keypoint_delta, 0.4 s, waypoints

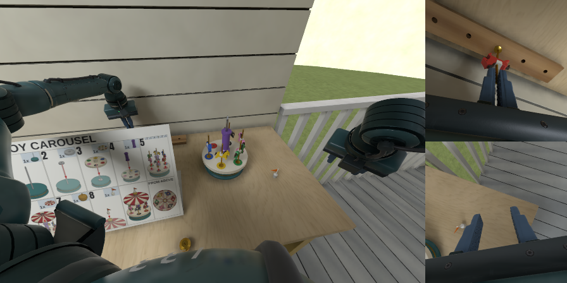R 351 298 261, 39 85 36, 68 0 -73, 46. L -381 381 563, -7 99 16, -92 0 -39, 5. Base. Head 20 40. Camera 500, 0 64 77, 100 0 0

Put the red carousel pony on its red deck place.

R500500500 L500496500504500502495500498 B500500500
